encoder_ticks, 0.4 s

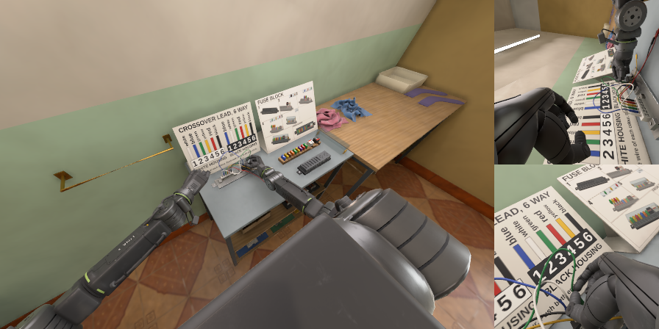R joints 4 29 -11 68 29 8 82, 582 -349 63, 77 58 -27, 60 -80 0, 0, tips 14 32 90, 16 46 91, 6 37 59, -8 34 52, -18 33 47. L joints 41 22 -76 95 -17 -21 27, 525 -107 173, 72 -29 -63, -9 86 -50, 6, tips 15 -26 90, 15 -53 92, 5 -37 62, -8 -34 56, -18 -33 49. Torso joints 834. Base. Head -34 50. Camera 118 -45 700, 53 -36 -77, -56 -83 0
2099,2374,1920,2818,2381,2139,2980,0,14,32,90,16,46,91,6,37,59,-8,34,52,-18,33,47,2520,2293,1186,3131,1852,1810,2357,6,15,-26,90,15,-53,92,5,-37,62,-8,-34,56,-18,-33,49,834,0,0,2048,1660,2617

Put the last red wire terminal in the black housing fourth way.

2100,2375,1918,2816,2382,2138,2981,6,15,26,91,15,53,92,6,37,63,-8,34,54,-18,33,50,2520,2293,1186,3130,1852,1811,2357,7,15,-26,91,15,-53,92,5,-37,62,-8,-34,56,-18,-34,49,834,0,0,2048,1662,2617
